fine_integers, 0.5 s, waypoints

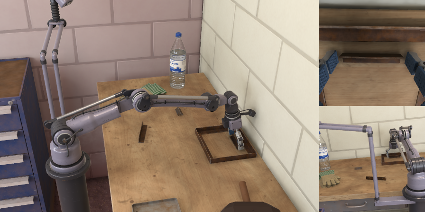R 728 84 8, 21 0 -98, -1 -100 0, 106. Camera 126 -1167 1020, 17 84 -52, 98 -20 0
72836,8421,788,31194,-111,3371,10598

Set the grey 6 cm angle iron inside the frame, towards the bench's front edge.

72445,9010,3788,31133,-89,3384,10600
